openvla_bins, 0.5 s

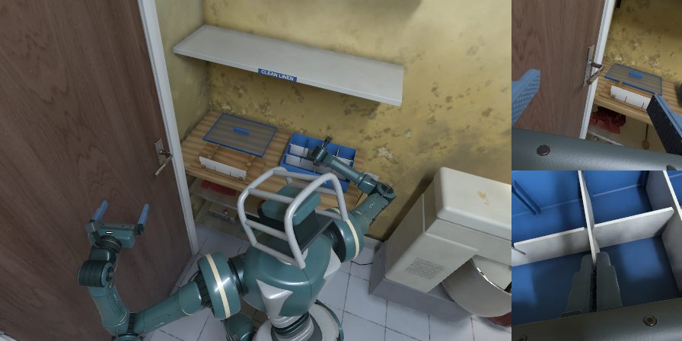R 316 -62 1471, 20 4 98, 94 28 -20, 3. L -384 109 864, 2 -68 74, 99 9 6, 110. Base. Camera 1066, 5 -68 -73

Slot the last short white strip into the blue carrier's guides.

128 128 128 127 128 129 35 128 128 128 128 128 128 255 128 128 128
